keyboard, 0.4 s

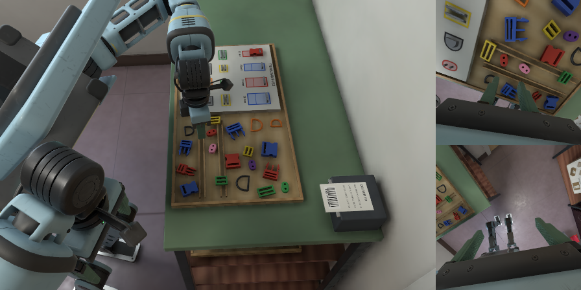R -191 596 225, 0 100 0, -27 0 -96, 110. L -66 832 637, 1 100 1, 21 0 -98, 39. Base. Camera 907, -2 82 57, 100 2 0

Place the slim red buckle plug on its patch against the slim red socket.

L> a39 f11 s75 i1 e22
